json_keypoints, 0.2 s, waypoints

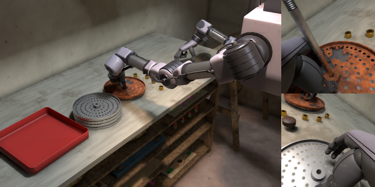R 543 -392 42, -14 25 -96, 81 59 3, 68, tips 15 5 124, 24 88 125, 5 88 125, -11 40 66, -27 38 60. L 689 3 34, -15 -26 -96, -81 58 -3, 22, tips 14 -25 124, 22 -63 126, 5 -61 124, -12 -43 55, -28 -40 51. Base. Camera -219 1122 866, 50 -69 -52, -82 -58 -1
{"right": {"points": [560.4, -421.5, 156.5, 507.5, -417.7, 40.2, 578.5, -365.6, 43.0], "thumb": [14.9, 5.1, 124.2], "index": [24.3, 88.3, 125.3], "middle": [5.0, 88.1, 125.2], "ring": [-11.3, 40.3, 66.0], "little": [-27.1, 37.8, 59.6]}, "left": {"points": [706.1, 34.1, 149.0, 671.5, 15.6, 33.7, 705.6, -8.8, 35.0], "thumb": [14.2, -25.0, 124.2], "index": [21.9, -63.0, 125.6], "middle": [5.0, -61.0, 124.2], "ring": [-11.8, -42.8, 55.4], "little": [-27.7, -39.8, 50.9]}, "base": [0.0, 0.0, 0.000]}

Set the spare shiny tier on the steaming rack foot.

{"right": {"points": [560.1, -421.4, 156.2, 507.0, -417.7, 40.0, 578.3, -365.5, 42.6], "thumb": [15.0, 5.5, 124.3], "index": [24.3, 88.4, 125.3], "middle": [5.0, 88.3, 125.2], "ring": [-11.5, 39.9, 65.4], "little": [-27.4, 37.9, 58.9]}, "left": {"points": [704.9, 34.4, 146.1, 675.7, 11.9, 31.1, 697.6, -3.9, 31.8], "thumb": [18.3, -53.0, 115.0], "index": [20.9, -45.1, 119.3], "middle": [5.0, -52.2, 120.8], "ring": [-11.6, -42.0, 56.0], "little": [-27.5, -39.9, 50.8]}}
